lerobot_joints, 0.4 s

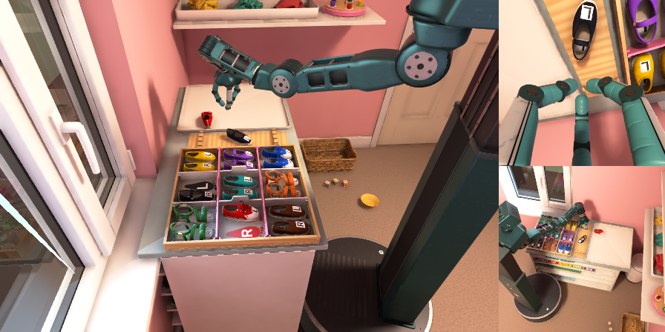R joints 15 63 43 -43 -108 -83, 628 -227 171, 10 -7 -99, 54 84 0, 14, tips 0 -15 153, 13 8 152, -13 8 152. Torso joints 569. Base. Camera 280 766 758, 19 -74 -65, -97 -25 -1
{"j1.pos": 15.0, "j2.pos": 63.4, "j3.pos": 42.5, "j4.pos": -42.6, "j5.pos": -107.9, "j6.pos": -82.9, "grip.pos": 9, "thumb_x.pos": 0.0, "thumb_y.pos": -15.3, "thumb_z.pos": 152.8, "index_x.pos": 13.3, "index_y.pos": 7.7, "index_z.pos": 152.2, "middle_x.pos": -13.1, "middle_y.pos": 7.6, "middle_z.pos": 152.2, "t1.pos": 569.1, "forward.pos": 0.0, "left.pos": 0.0, "turn_left.pos": 0.0}

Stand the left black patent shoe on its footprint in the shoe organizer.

{"j1.pos": 15.1, "j2.pos": 63.3, "j3.pos": 42.6, "j4.pos": -42.5, "j5.pos": -107.9, "j6.pos": -82.8, "grip.pos": 9, "thumb_x.pos": 0.0, "thumb_y.pos": -15.2, "thumb_z.pos": 152.8, "index_x.pos": 13.6, "index_y.pos": 7.5, "index_z.pos": 152.6, "middle_x.pos": -12.9, "middle_y.pos": 7.6, "middle_z.pos": 153.0, "t1.pos": 529.5, "forward.pos": 0.0, "left.pos": 0.0, "turn_left.pos": 0.0}
